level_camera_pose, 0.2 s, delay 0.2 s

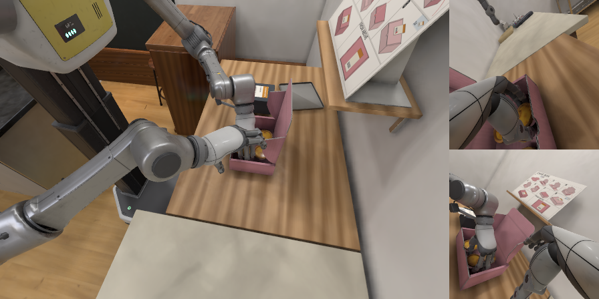R 22 442 304, 33 93 19, 80 -38 46, 104, tips 9 -10 133, 25 113 135, 6 113 135, -12 113 131. L 50 628 449, 7 100 1, -6 0 100, 48, tips 13 -17 134, 25 -80 135, 7 -84 135, -11 -77 131. Base. Camera 1478, -2 81 58, 100 3 0
R505610326533593519580462546104t500500500i500500500m500500500r500500500 L513657362507600501494500600048t500500500i500500500m500500500r500500500 B500500500

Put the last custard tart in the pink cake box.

R506610326t500500501i501500500 L513657362507600501494499600049t500500499i500499500m500499500r500499500
